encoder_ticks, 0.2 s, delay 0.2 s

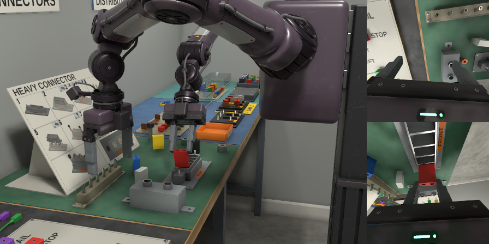R joints 103 34 -116 125 -33 3 -90, 339 50 92, -6 58 -81, -100 0 7, 36. L joints 133 57 -135 117 -73 16 131, 427 287 132, 0 0 -100, -21 -98 0, 110. Torso joints 740. Base. Camera 11 1108 464, 28 -92 -26, -96 -29 0
3216,2438,729,3474,1667,2077,1022,36,3556,2694,508,3376,1218,2227,3540,110,740,0,0,2048

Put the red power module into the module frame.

3196,2463,717,3484,1702,2050,978,0,3555,2693,508,3375,1218,2228,3539,110,740,0,0,2048
